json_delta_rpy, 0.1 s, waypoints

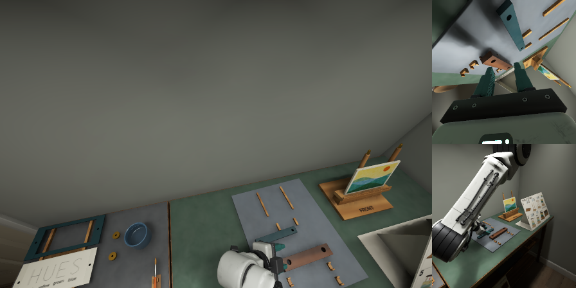R 614 -13 90, 25 -71 -66, 93 -2 37, 43. Base. Camera 522 196 721, 68 0 -73, 1 -100 0

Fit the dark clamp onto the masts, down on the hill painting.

{"arm": {"position": {"x": -14.9, "y": -11.7, "z": -11.8}, "rotation": {"roll": -5.2, "pitch": 11.8, "yaw": 7.2}}, "base": {"forward": 0.3, "left": 0.1, "turn_left": 0.0}}
